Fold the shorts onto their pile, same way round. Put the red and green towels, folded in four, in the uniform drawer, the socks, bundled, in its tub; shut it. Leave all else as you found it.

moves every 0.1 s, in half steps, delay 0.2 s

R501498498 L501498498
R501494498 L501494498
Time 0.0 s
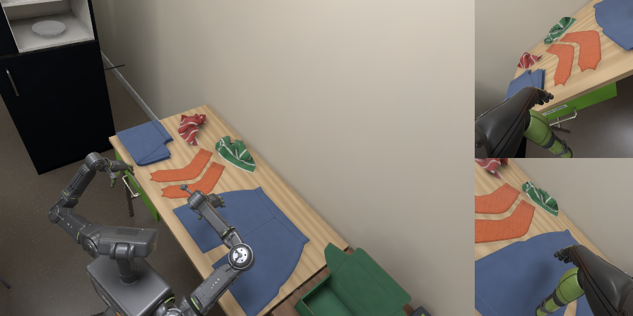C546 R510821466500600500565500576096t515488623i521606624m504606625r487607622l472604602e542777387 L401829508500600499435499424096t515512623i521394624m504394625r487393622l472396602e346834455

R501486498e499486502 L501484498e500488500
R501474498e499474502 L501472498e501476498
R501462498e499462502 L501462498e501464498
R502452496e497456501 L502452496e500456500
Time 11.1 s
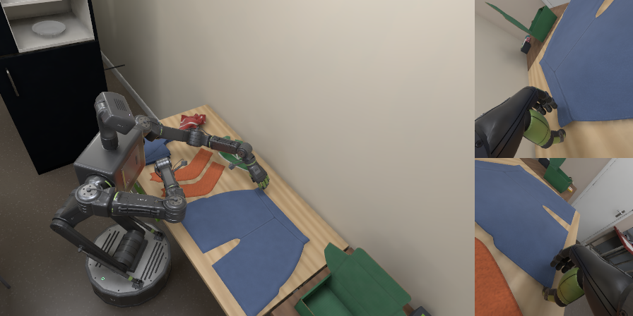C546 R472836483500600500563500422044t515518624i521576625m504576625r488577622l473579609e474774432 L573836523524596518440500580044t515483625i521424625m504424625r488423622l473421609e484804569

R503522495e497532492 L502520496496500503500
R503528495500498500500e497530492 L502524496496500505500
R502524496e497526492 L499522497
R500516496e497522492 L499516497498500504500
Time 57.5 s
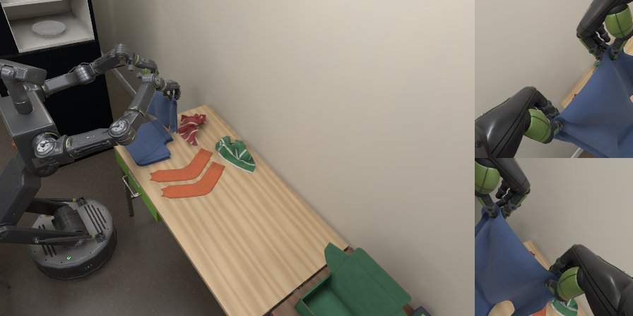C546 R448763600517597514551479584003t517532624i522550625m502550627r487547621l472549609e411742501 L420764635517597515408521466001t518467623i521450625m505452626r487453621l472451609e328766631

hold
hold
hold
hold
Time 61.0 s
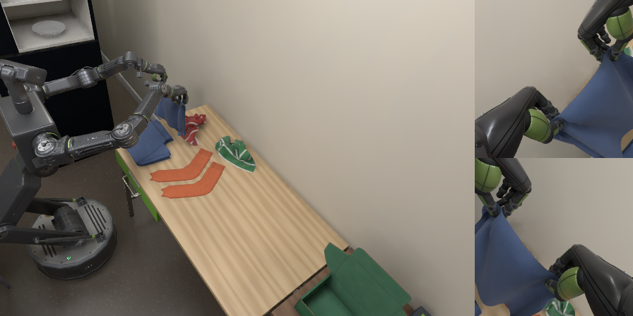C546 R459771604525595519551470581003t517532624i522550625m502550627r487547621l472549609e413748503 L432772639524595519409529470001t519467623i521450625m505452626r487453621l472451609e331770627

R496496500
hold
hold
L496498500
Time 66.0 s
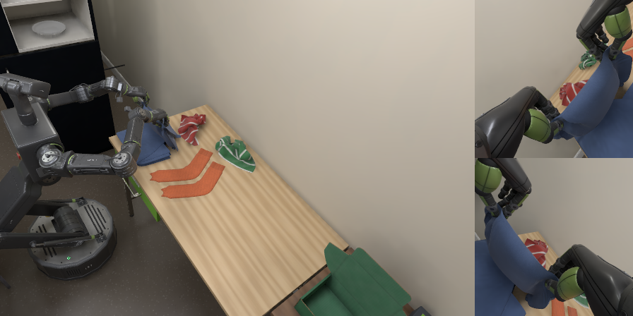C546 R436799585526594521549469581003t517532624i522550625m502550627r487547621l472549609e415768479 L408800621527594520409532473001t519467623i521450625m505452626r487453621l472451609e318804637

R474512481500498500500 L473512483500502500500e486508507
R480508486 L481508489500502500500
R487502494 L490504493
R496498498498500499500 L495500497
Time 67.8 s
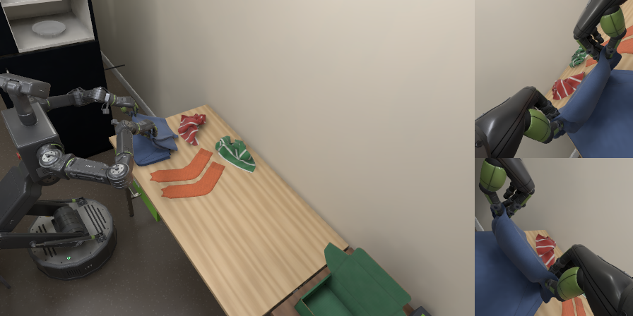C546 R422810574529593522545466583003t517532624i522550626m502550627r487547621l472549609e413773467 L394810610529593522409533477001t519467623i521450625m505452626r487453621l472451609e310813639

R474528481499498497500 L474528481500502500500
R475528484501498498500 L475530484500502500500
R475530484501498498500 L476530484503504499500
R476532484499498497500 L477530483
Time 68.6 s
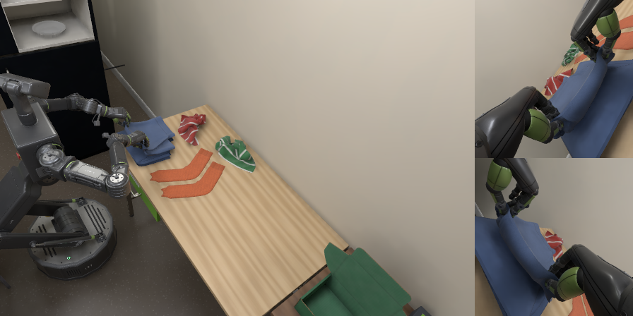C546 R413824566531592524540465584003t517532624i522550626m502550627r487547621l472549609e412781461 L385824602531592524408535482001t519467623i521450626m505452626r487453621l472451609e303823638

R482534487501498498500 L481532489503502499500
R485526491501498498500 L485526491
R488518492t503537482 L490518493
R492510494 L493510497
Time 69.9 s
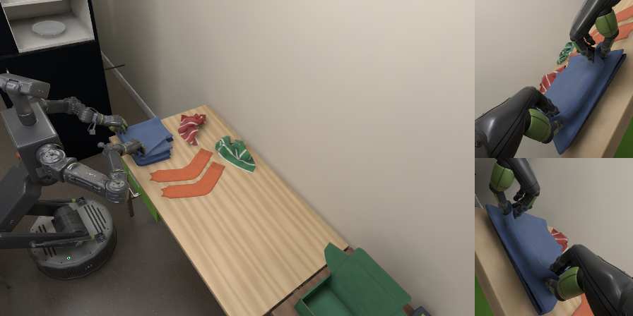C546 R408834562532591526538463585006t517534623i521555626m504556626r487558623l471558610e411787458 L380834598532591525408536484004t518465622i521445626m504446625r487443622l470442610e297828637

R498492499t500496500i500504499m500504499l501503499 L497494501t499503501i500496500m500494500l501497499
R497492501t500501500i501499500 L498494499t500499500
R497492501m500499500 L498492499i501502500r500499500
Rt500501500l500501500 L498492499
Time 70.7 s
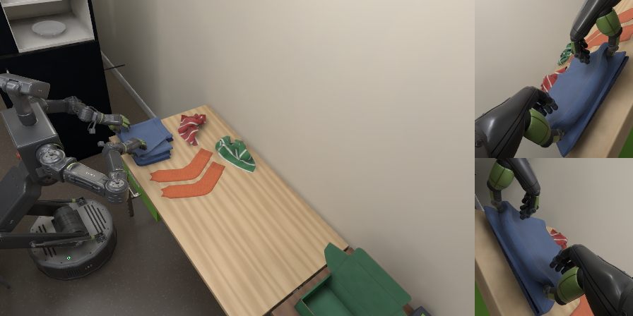C546 R408832562532591525538463585037t515521625i521573625m504573625r488573622l472575609e411786458 L380832598532591525408537484036t515479624i521428625m504427625r488427622l472425609e298828637

R499480502497500501500 L497480501496500503500
R504460502496502505500 L500460504495498506500
R512442503493504510500e499456506 L505440509491496509500
R518430504491506514500e498448508 L509428513488496512500
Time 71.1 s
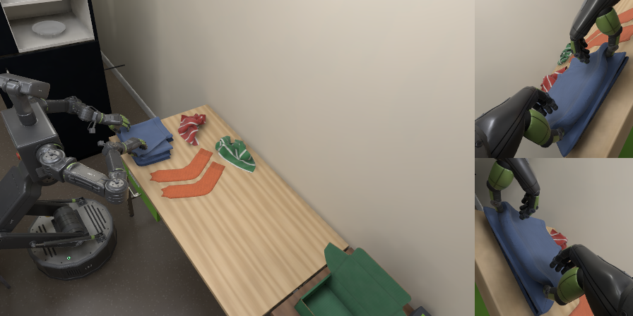C546 R408831562532592525538464585037t515521624i521573625m504573625r488573622l472575609e411785458 L380831598532592524408536484036t515479624i521428626m504427625r488427622l472425609e299827637

R524424505491508514500 L515424520488496512500
R531426506494510513500 L519428525491496509500
R539430507495510511500 L526430530492496507500
R546436506495508511500 L532436535492496507500
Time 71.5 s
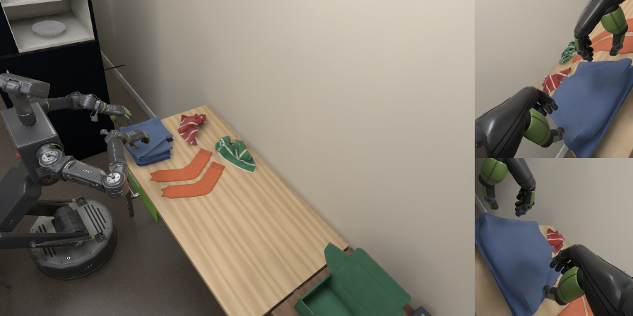C546 R412817562524595518545473585037t515521624i521573625m504572625r488573622l472575609e411776459 L382817601523596518406527479036t515479624i521428626m504427625r488427622l472425609e308818638

R550442506496508509500 L539444540494496508500
R554448508496510509500 L542448542495496506500
R558454508497510507500 L545454545493496506500
R558460508497508507500 L544460547494496504500
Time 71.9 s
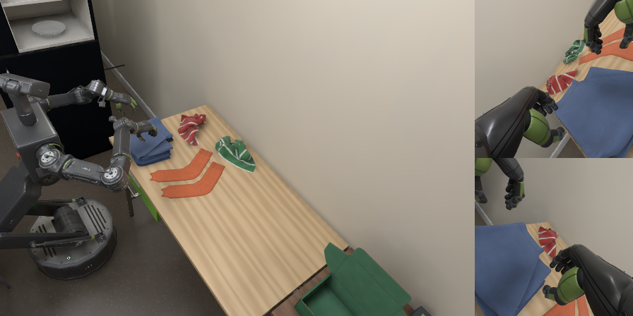C546 R422803564517598513552480583037t515521624i521573625m504572625r488573622l472575609e411770462 L390803608516598513405519474036t515479624i521428626m504427625r488427622l472425609e315807638

R548470505497506505500 L537470539496496503500
R534478503496504503500e500486513 L525480527498498504500
R515488501 L511488514
R502494501
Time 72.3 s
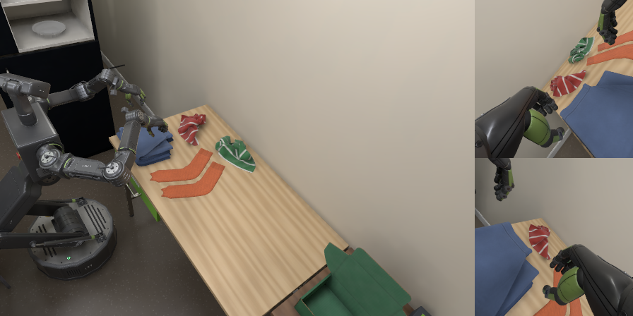C546 R434795565512599509558486580037t515521624i521573625m504572625r488573622l472575609e412767466 L399795618511599509405513471036t515479624i521428626m504427625r488427622l472425609e320799636

hold
hold
hold
hold
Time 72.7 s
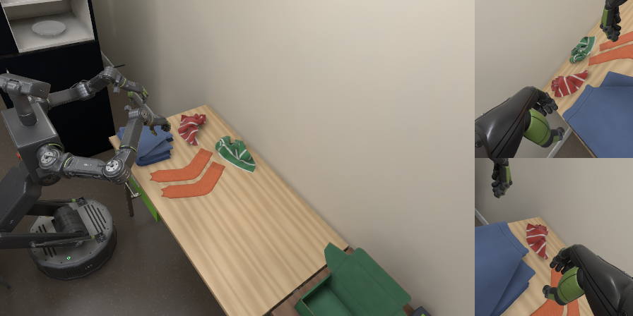C546 R437794565511599508559487580037t515521624i521573625m504572625r488573622l472575609e412765467 L401794619510599509405512471036t515479624i521428626m504427625r488427622l472425609e321797636

B502498500
B507492499
B515483498
B523474497
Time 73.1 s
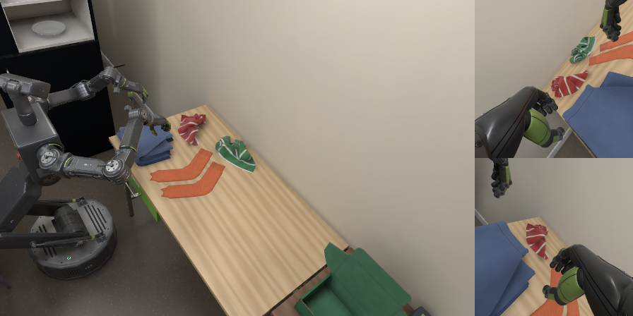C546 R437794565512599508559486579037t515521624i521573625m504572625r488573622l472575609e412765467 L401794619511599509405513471036t515479624i521428626m504427625r488427622l472425609e321798636

B530466496
L508500497500500500500 B535460495
B539456494
L498498499 B542454494
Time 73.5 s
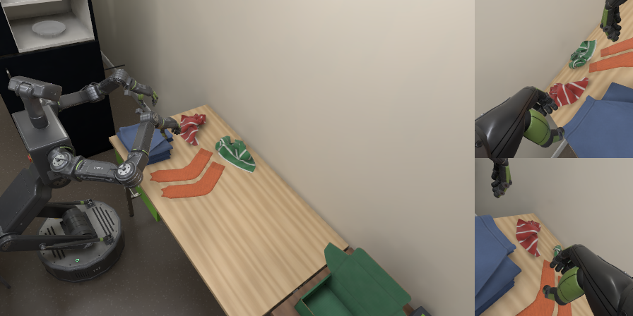C546 R454794561512599508560487579037t515521624i521573625m504572625r488573622l472575609e425765464 L419794615511599508405513472036t515479624i521428626m504427625r488427622l472425609e336798633

B543453494
B542453494
B539455495
B536459495
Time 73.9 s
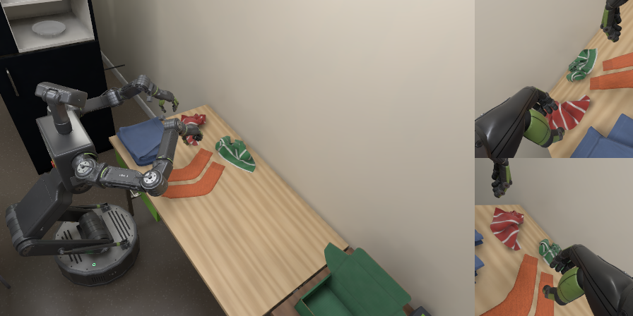C546 R482794553512599508561487578037t515521624i521573625m504572625r488573622l472575609e451765456 L448794608511599508404513474036t515479624i521428626m504427625r488427622l472425609e365798627

B531465495
B524472496
B517481498
B510490499
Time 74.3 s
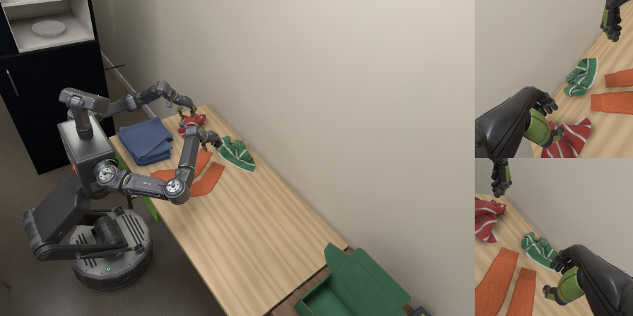C546 R506794545512599508563487577037t515521624i521573625m504572625r488573622l472575609e473765449 L472794601511599508404513475036t515479624i521428626m504427625r488427622l472425609e390798622

hold
hold
hold
hold
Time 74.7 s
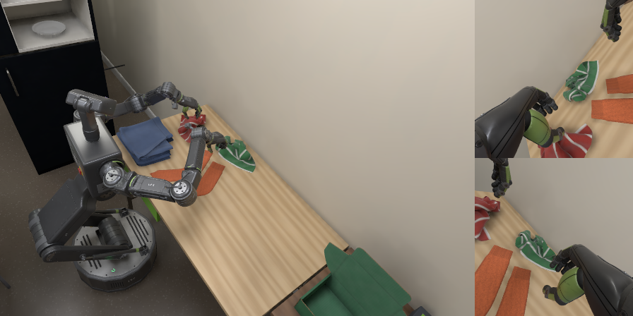C546 R510794544512599508563487577037t515521624i521573625m504572625r488573622l472575609e480765447 L477794600511599508404513475036t515479624i521428626m504427625r488427622l472425609e397798620

hold
hold
hold
hold
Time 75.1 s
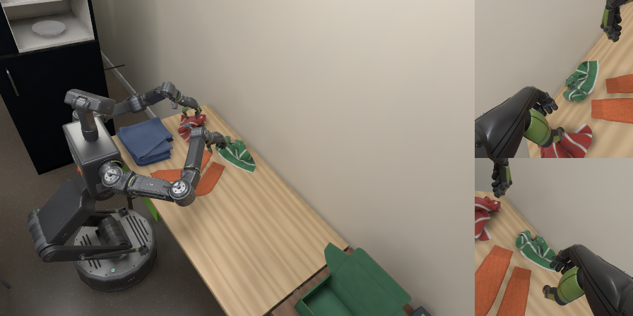C546 R510794544512599508563487577037t515521624i521573625m504572625r488573622l472575609e480765447 L477794600511599508404513475036t515479624i521428626m504427625r488427622l472425609e398798620

hold
hold
L493502510502506501500t500505500i500495500m500495500r500495500l500495500
L487506523502514501500
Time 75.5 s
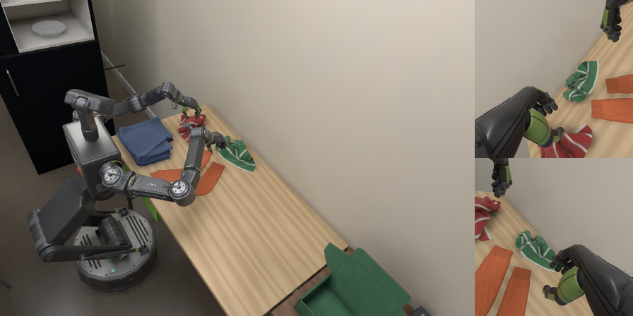C546 R510794544512599508563487577037t515521624i521573625m504572625r488573622l472575609e480765447 L477794600511599508404513475036t515479624i521428626m504427625r488427622l472425609e398798620

L482510538504520502500
L478512547504526500500
L474512550504530500500
L474514550505530503500
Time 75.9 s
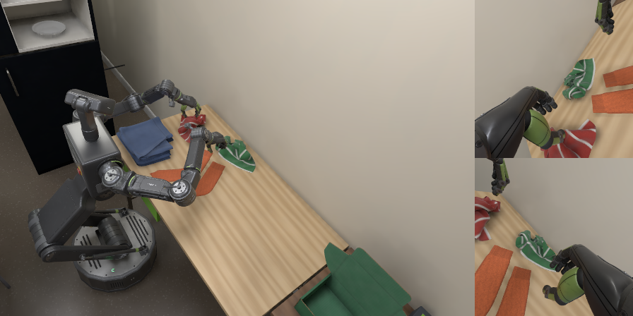C546 R510794544512599508563487577037t515521624i521573625m504572625r488573622l472575609e480765447 L475796606511599509402512487045t514483624i521423626m504422625r488422622l472420609e394799623

L476514551505528503500
L477514549505528503500
L477514549505528503500
L474514550506528501500
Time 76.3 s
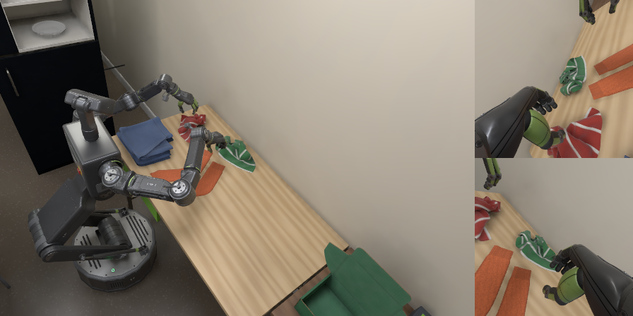C546 R510794544512599508563487577037t515521624i521573625m504572625r488573622l472575609e480765447 L470799617512599510401511510046t514484624i521423626m504422625r488422622l472420609e385802628

L474514550504528500500
L477514549504530502500
L477514549505530503500
L477514549507528503500
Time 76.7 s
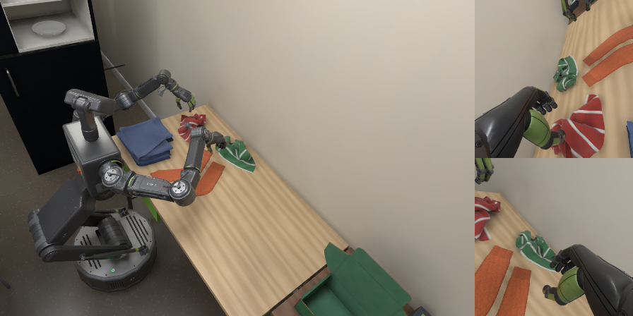C546 R510794544512599508563487577037t515521624i521573625m504572625r488573622l472575609e480765447 L465803628513598511406509532046t514484624i521423626m504422625r488422622l472420609e379804631

L476514551505528503500
L477512549506528501500
L475514548506528501500
L475514548505530503500
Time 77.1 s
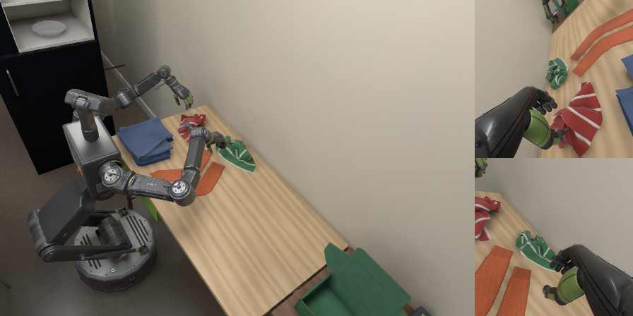C546 R510794544512599508563487577037t515521624i521573625m504572625r488573622l472575609e480765447 L460807639514598512415506552046t514484624i521423626m504422625r488422622l472420609e376803633

L475514548505530503500
L479512545506528501500
L482510538505522503500
L485506526504516502500
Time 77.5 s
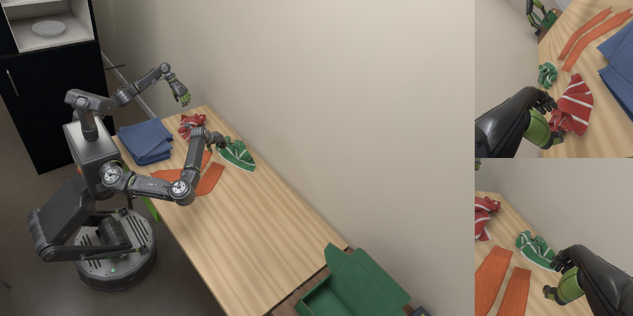C546 R510794544512599508563487577037t515521624i521573625m504572625r488573622l472575609e480765447 L455810650516598512429503570046t514484624i521423626m504422625r488422622l472420609e375800634

L492502512
L496498503502502501500
hold
L499498497
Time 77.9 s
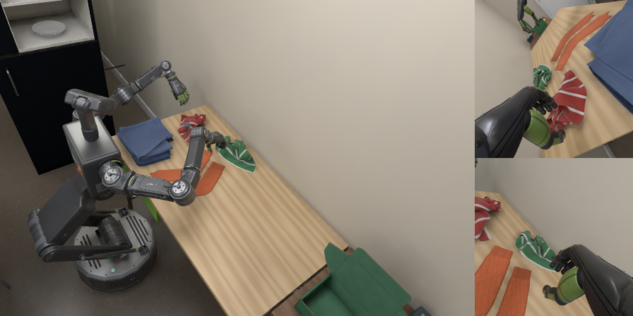C546 R510794544512599508563487577037t515521624i521573625m504572625r488573622l472575609e480765447 L453812655516598513436501577046t514484624i521423626m504422625r488422622l472420609e377796634

hold
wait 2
L499500497
hold
hold
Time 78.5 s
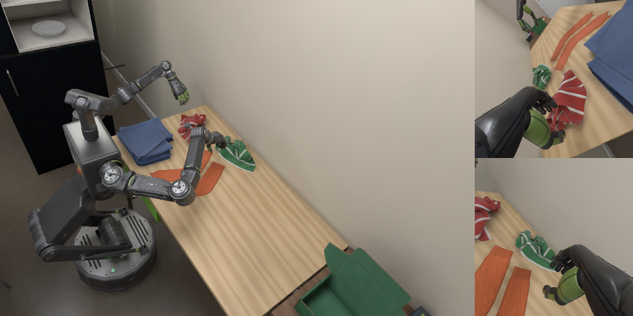C546 R510794544512599508563487577037t515521624i521573625m504572625r488573622l472575609e480765447 L453812655516598513436500577046t514484624i521423626m504422625r488422622l472420609e377796634

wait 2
R494500504501500503500
R489504510504498506500
R483508517506498511500
R476510524508498517500
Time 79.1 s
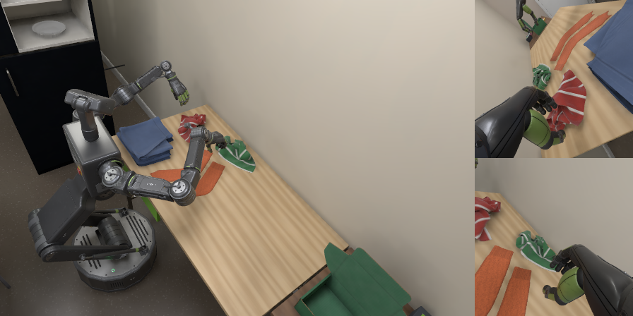C546 R510794544511599508563487577037t515521624i521573625m504572625r488573622l472575609e480765447 L453812655516598513436500577046t514484624i521423626m504422625r488422622l472420609e377796634

R467512533509498522500e504496515
R462514539512498526500e505498518
R455512545516498532500e508506521
R448514549517498539500e509508524
